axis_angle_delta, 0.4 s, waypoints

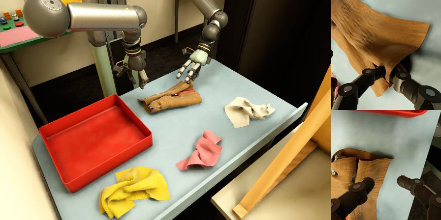R 276 -80 110, 1 1 -100, -98 -20 -1, 31, tips 0 -25 145, 23 101 131, 0 23 147, -23 102 130. L 345 158 54, 17 -63 -76, -19 73 -65, 0, tips 0 10 146, 23 -78 145, 0 -6 148, -23 -78 145. Base. Camera 974 -440 714, -58 41 -70, 60 80 -2

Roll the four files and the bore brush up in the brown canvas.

right position: 1.4 -0.2 0.7; rotation: 0.11 0.01 -0.99 12.8; gripper: 3.1; thumb: 0.0 0.0 0.0; index: 0.0 0.3 -0.3; middle: 0.0 0.1 0.0; ring: 0.0 0.1 -0.1
left position: 0.4 0.9 -0.2; rotation: 0.80 0.25 -0.54 3.3; thumb: 0.0 -2.4 -1.3; index: 0.0 0.0 0.0; middle: 0.0 3.5 -2.3; ring: 0.0 -0.1 0.0
base: 0.0 0.0 0.0
